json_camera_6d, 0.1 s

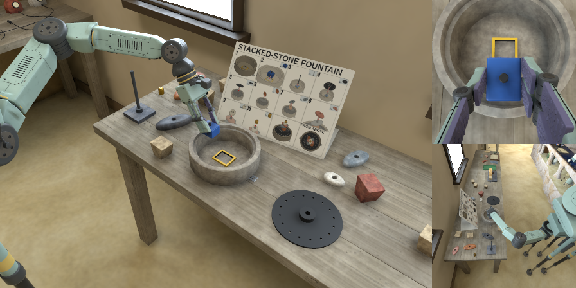R -22 -66 1068, 41 86 31, -65 51 -57, 39. Base. Camera 785, 0 -75 -66
{"arm": {"position": [-0.022, -0.066, 1.068], "rotation": [0.644, -0.036, -0.764, -0.645, 0.511, -0.569], "gripper": 0.039}, "base": [0.000, 0.000, 0.000]}

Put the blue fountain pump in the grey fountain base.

{"arm": {"position": [-0.014, -0.056, 1.068], "rotation": [0.645, -0.037, -0.764, -0.645, 0.510, -0.569], "gripper": 0.030}, "base": [0.000, 0.000, 0.000]}
